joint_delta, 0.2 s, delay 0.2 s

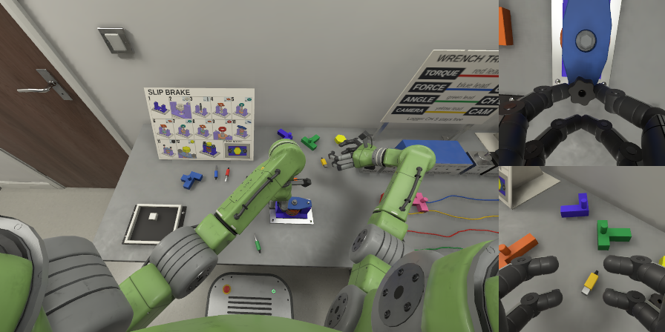R joints 35 -7 65 39 83 -104 44, 588 -315 119, 55 55 -62, 70 -71 0, 39, tips 19 -28 130, 18 27 130, -18 28 130, -18 -27 131. L joints -42 -23 93 31 45 -126 89, 389 -79 100, 0 0 -100, -100 -5 0, 20, tips 19 18 146, 18 -18 146, -18 -5 145, -18 5 145. Torso joints 718. Base. Head 2 57. Camera 103 1 752, 55 2 -84, 4 -100 0

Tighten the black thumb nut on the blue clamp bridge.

R500500500500500500500501i500500500m500500500r500500500 L504523473511511482351485t499471485i500541476m500536473r500464474 B500500500
